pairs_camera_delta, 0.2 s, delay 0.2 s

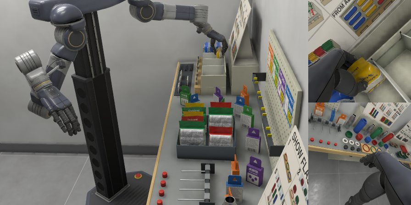R -298 73 1174, 8 88 47, 76 25 -60, 96, tips 15 -12 123, 21 106 124, 4 106 125, -13 107 122, -28 104 102. L 388 -300 2075, 16 87 47, -94 -2 35, 24, tips 15 -28 125, 21 -66 125, 4 -66 126, -12 -67 121, -27 -68 109. Base. Camera 1708, -9 -87 -48

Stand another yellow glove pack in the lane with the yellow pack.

R: position x=+0 y=+0 z=+0 thumb thumb_x=+0 thumb_y=+0 thumb_z=+0 | L: position x=-1 y=+0 z=+0 grip=+8 thumb thumb_x=+0 thumb_y=+4 thumb_z=+0 index index_x=+0 index_y=-4 index_z=+0 middle middle_x=+0 middle_y=-4 middle_z=+0 ring ring_x=+0 ring_y=-4 ring_z=+0 little little_x=+0 little_y=-5 little_z=+0 | base forward=+0 left=+0 turn_left=+0.0
